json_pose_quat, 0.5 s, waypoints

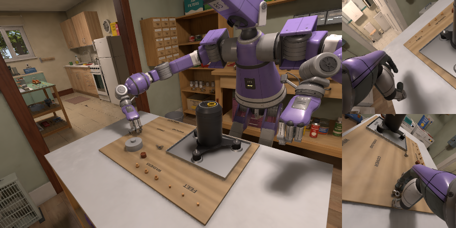R 532 -413 23, 0 0 -100, 31 95 0, 30, tips 15 24 124, 24 69 125, 6 69 125, -10 40 66. L 456 259 131, 0 0 -100, -99 15 0, 18, tips 17 -24 106, 17 -70 107, 6 -44 74, -10 -41 66. Base. Camera 986 324 454, -64 -65 -40, -67 73 -13
{"right": {"position": [0.532, -0.413, 0.023], "rotation": [0.000, 0.155, 0.988, 0.001], "gripper": 0.030, "thumb": [0.015, 0.024, 0.124], "index": [0.024, 0.069, 0.125], "middle": [0.006, 0.069, 0.125], "ring": [-0.010, 0.040, 0.066]}, "left": {"position": [0.456, 0.259, 0.131], "rotation": [0.001, -0.652, 0.758, 0.001], "gripper": 0.018, "thumb": [0.017, -0.024, 0.106], "index": [0.017, -0.070, 0.107], "middle": [0.006, -0.044, 0.074], "ring": [-0.010, -0.041, 0.066]}, "base": [0.000, 0.000, 0.000]}

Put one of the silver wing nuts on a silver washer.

{"right": {"rotation": [0.000, 0.155, 0.988, 0.000], "gripper": 0.015, "thumb": [0.015, 0.031, 0.125], "index": [0.024, 0.059, 0.126], "middle": [0.006, 0.059, 0.125], "ring": [-0.010, 0.040, 0.065]}, "left": {"position": [0.456, 0.259, 0.130], "gripper": 0.017, "index": [0.018, -0.069, 0.107]}}
